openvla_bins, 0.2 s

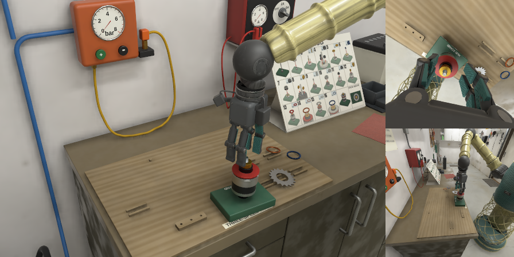R 126 55 880, -1 86 51, 64 -38 66, 59. Camera 654, 1 -86 -51

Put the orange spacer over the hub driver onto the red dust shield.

134 109 132 127 114 124 134
